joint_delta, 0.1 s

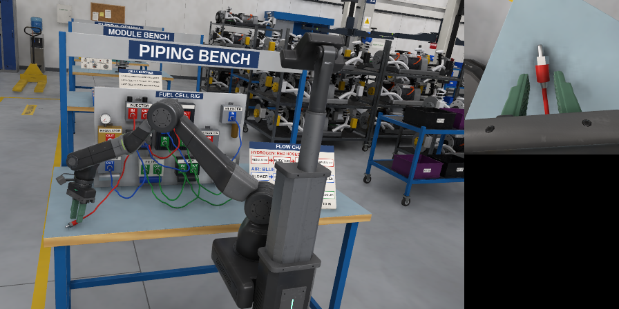R joints -63 60 55 12 59 -65, 383 590 33, -11 18 -98, 85 53 0, 29. Torso joints 490. Base. Camera -1059 576 753, 89 -35 -30, -34 -94 11

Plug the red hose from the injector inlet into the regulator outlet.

R498509500502490499500 B500500500
